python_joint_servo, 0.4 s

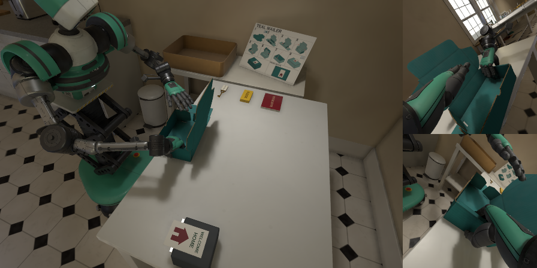R joints 63 30 -48 66 93 -82 -77, 572 -127 768, 0 9 -100, -12 99 9, 3, tips 16 41 122, 21 59 124, 5 60 123, -12 60 120, -28 60 109. L joints 33 43 -36 125 35 -49 20, 513 47 865, 32 -30 -90, -73 53 -44, 30, tips 56 -104 74, 27 -144 97, 4 -153 101, -18 -145 98, -40 -123 85. Torso joints 187. Base. Camera 924 -642 1476, -28 67 -69, 92 39 1
right.servo_j([1.107, 0.525, -0.834, 1.145, 1.623, -1.424, -1.337])
right.gripper.move(0.003)
right.move_thumb(0.016, 0.041, 0.122)
right.move_index(0.021, 0.059, 0.124)
right.move_middle(0.005, 0.060, 0.123)
right.move_ring(-0.012, 0.060, 0.120)
right.move_little(-0.028, 0.060, 0.109)
left.servo_j([0.583, 0.742, -0.621, 2.185, 0.613, -0.855, 0.344])
left.gripper.move(0.030)
left.move_thumb(0.056, -0.104, 0.074)
left.move_index(0.027, -0.144, 0.097)
left.move_middle(0.004, -0.153, 0.101)
left.move_ring(-0.018, -0.145, 0.098)
left.move_little(-0.040, -0.123, 0.085)
torso.move(0.187)
base.move(0.000, 0.000, 0.000)

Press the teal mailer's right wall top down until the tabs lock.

right.servo_j([1.103, 0.519, -0.840, 1.135, 1.617, -1.418, -1.338])
right.gripper.move(0.000)
right.move_thumb(0.020, 0.072, 0.105)
right.move_index(0.021, 0.044, 0.118)
right.move_middle(0.005, 0.052, 0.120)
right.move_ring(-0.011, 0.056, 0.119)
right.move_little(-0.028, 0.059, 0.109)
left.servo_j([0.644, 0.563, -0.677, 2.224, 0.308, -1.149, 0.522])
